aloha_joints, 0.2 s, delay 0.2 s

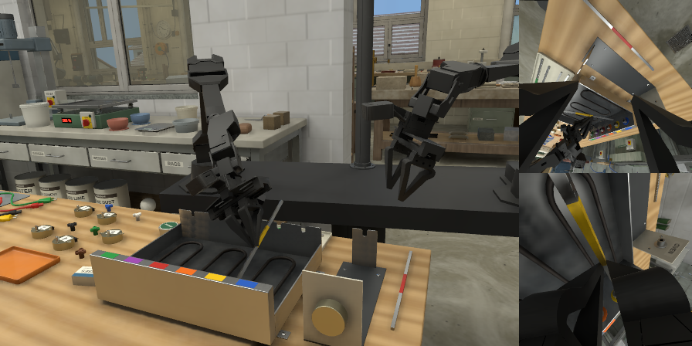R joints 28 28 92 23 21 28, 562 -166 895, 50 43 -75, 16 81 57, 5. L joints 37 32 59 13 71 -39, 489 93 990, 11 -36 -93, 96 28 1, 66. Camera 1230 69 1239, -91 -29 -28, -29 96 -5
[0.645, 0.550, 1.037, 0.230, 1.247, -0.681, 1.00, 0.495, 0.491, 1.600, 0.409, 0.366, 0.489, 0.08]

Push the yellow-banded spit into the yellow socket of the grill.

[0.645, 0.550, 1.037, 0.230, 1.247, -0.681, 1.00, 0.496, 0.492, 1.602, 0.356, 0.341, 0.549, 0.02]
